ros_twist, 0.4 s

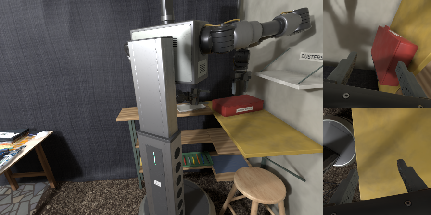R 364 -300 232, 0 0 -100, 73 -69 0, 70. L 363 -95 171, 70 -69 -18, -19 6 -98, 70. Base. Camera -736 -471 548, 76 54 -36, 55 -83 -8

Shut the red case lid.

right_twist: {linear: {x: 0.000, y: 0.000, z: 0.000}, angular: {x: 0.00, y: 0.00, z: 0.00}}
right_gripper: {position: 0.069}
left_twist: {linear: {x: -0.008, y: 0.006, z: 0.006}, angular: {x: 0.00, y: 0.00, z: 0.00}}
left_gripper: {position: 0.070}
cmd_vel: {linear: {x: 0.000, y: 0.000}, angular: {z: 0.000}}
